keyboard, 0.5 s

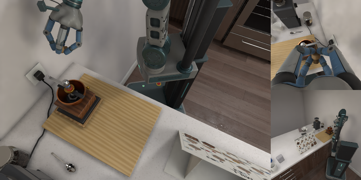R -278 482 459, -42 78 -47, -15 45 88, 21, tips 0 -16 157, 17 0 157, 0 24 157, -24 0 157. Base. Camera 1699, 0 87 50, 100 -1 0

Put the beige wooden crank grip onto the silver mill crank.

> a6 r3 s50 k2 j2 x15 thumb 0 3 -2 index -3 1 -2 middle 0 -2 -1 ring 2 1 -1
